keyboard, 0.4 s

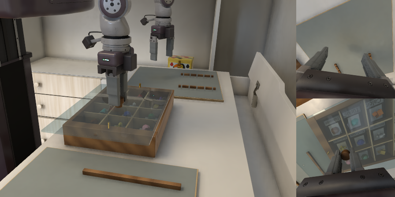R -70 251 633, 1 100 -1, 38 1 92, 25. L 62 248 1120, 0 100 0, 65 0 76, 94. Base. Camera 361, 1 37 93, 100 -2 0

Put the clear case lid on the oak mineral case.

R> d11 f1 w69 x25
